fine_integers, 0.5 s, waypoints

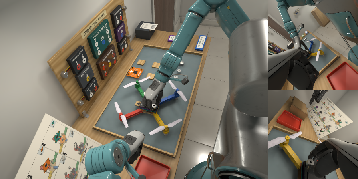R 452 -59 100, 0 -1 -100, 46 89 0, 13, tips 16 33 124, 24 62 125, 6 60 125. L 396 195 182, 0 0 -100, -8 100 0, 0, tips 21 -44 80, 17 -47 124, 6 -43 74. Base. Camera 234 378 778, 38 -54 -75, -88 -47 -11
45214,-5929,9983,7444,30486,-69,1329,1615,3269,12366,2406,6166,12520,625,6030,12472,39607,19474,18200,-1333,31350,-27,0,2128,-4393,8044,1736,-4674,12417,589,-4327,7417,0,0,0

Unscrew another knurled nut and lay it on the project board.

45394,-5901,10010,-167,31383,-31,0,1461,4116,12082,2321,5703,12341,614,5606,12247,39624,19430,18239,-1310,31336,-44,0,2191,-4359,7983,1671,-4797,12494,587,-4327,7407,5,1,0
